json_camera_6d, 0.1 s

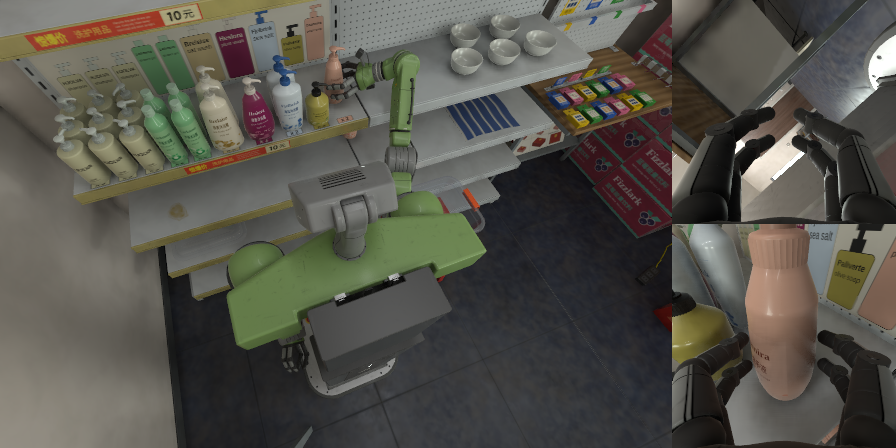R -4 -503 1125, -90 3 43, 19 -86 47, 76, tips 18 -47 146, 18 46 146, -18 49 147, -18 -47 146. L -157 586 1287, 21 93 -29, 65 9 76, 20, tips 18 18 146, 18 -18 147, -18 -18 147, -18 18 147. Base. Camera 1863, 0 -47 -88
{"right": {"position": [-0.004, -0.503, 1.125], "rotation": [-0.387, -0.504, -0.772, 0.191, -0.863, 0.468], "gripper": 0.076, "thumb": [0.018, -0.047, 0.146], "index": [0.018, 0.046, 0.146], "middle": [-0.018, 0.049, 0.147], "ring": [-0.018, -0.047, 0.146]}, "left": {"position": [-0.157, 0.586, 1.287], "rotation": [-0.731, 0.344, 0.589, 0.650, 0.087, 0.755], "gripper": 0.020, "thumb": [0.018, 0.018, 0.146], "index": [0.018, -0.018, 0.147], "middle": [-0.018, -0.018, 0.147], "ring": [-0.018, 0.018, 0.147]}, "base": [0.000, 0.000, 0.000]}

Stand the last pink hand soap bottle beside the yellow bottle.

{"right": {"position": [0.000, -0.503, 1.125], "rotation": [-0.387, -0.504, -0.772, 0.191, -0.863, 0.467], "gripper": 0.077, "thumb": [0.018, -0.047, 0.146], "index": [0.018, 0.047, 0.146], "middle": [-0.018, 0.047, 0.147], "ring": [-0.018, -0.047, 0.146]}, "left": {"position": [-0.157, 0.586, 1.287], "rotation": [-0.731, 0.345, 0.589, 0.650, 0.088, 0.755], "gripper": 0.019, "thumb": [0.018, 0.018, 0.146], "index": [0.018, -0.017, 0.146], "middle": [-0.018, -0.018, 0.147], "ring": [-0.018, 0.018, 0.146]}, "base": [0.000, 0.000, 0.000]}
